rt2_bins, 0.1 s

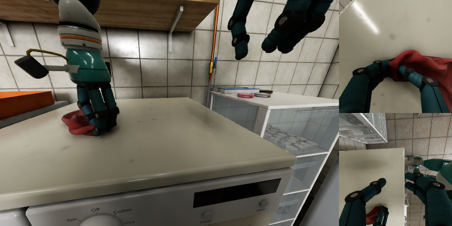R 345 -169 165, 0 0 -100, -100 1 0, 40, tips 0 -29 146, 12 28 146, -12 28 146. L 446 101 18, 4 4 -100, 66 75 6, 14, tips 0 15 145, 12 -17 146, -12 -15 147. Base. Head -10 18. Camera 190 -16 121, 94 -16 -31, -17 -99 0

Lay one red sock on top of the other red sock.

0 128 128 128 128 128 128 175 128 128 128 128 128 128 128 128 128 129 129 128 128 128 128 240 128 127 128 128 129 128 128 129 128 128 128 128 128 128
